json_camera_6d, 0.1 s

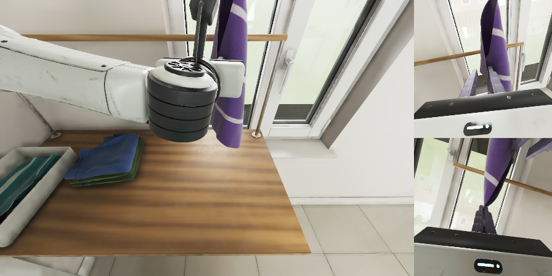R 63 -324 268, 4 -44 90, -99 10 9, 2. L 9 -176 366, 13 -55 82, 99 9 -10, 32. Base. Head 0 42. Camera 468, 0 -74 -67
{"right": {"position": [0.063, -0.324, 0.268], "rotation": [0.131, 0.894, 0.428, -0.991, 0.101, 0.093], "gripper": 0.002}, "left": {"position": [0.009, -0.176, 0.366], "rotation": [0.022, -0.827, -0.561, 0.991, 0.093, -0.099], "gripper": 0.032}, "base": [0.000, 0.000, 0.000], "head": [0.000, 0.734]}

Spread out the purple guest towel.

{"right": {"position": [0.063, -0.324, 0.268], "rotation": [0.131, 0.894, 0.428, -0.991, 0.100, 0.093], "gripper": 0.000}, "left": {"position": [0.007, -0.176, 0.368], "rotation": [0.022, -0.827, -0.562, 0.991, 0.093, -0.099], "gripper": 0.032}, "base": [0.000, 0.000, 0.000], "head": [-0.002, 0.733]}
